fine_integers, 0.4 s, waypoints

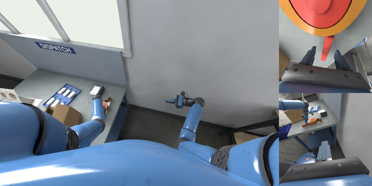R 483 -185 279, 22 85 -48, 97 -25 0, 0. L 357 420 53, -42 -1 -91, 3 -100 0, 62. Base. Camera 99 7 975, 53 6 -84, 11 -99 0
48335,-18502,27912,-17982,-13917,-10592,0,35748,41986,5311,30611,481,-6826,6163,0,0,0

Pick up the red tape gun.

48362,-18465,27909,-17986,-13921,-10589,17,35359,41915,1820,30547,565,-6771,6163,19,4,1
